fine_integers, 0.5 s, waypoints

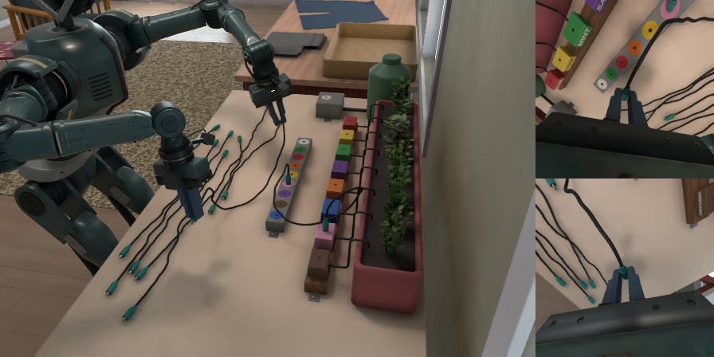R 486 -368 154, 18 -8 -98, 95 -23 19, 12. L 572 97 151, 20 16 -97, -84 -47 -25, 12. Base. Camera 846 -1152 780, -21 81 -54, 97 23 -3
48580,-36822,15359,23285,18331,1391,1231,57155,9724,15090,-25050,14563,-1395,1232,0,0,0

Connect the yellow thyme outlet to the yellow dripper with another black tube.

55195,-19601,17566,26858,15540,7672,0,65721,15718,19313,-27735,9805,-7914,32,-12,9,0
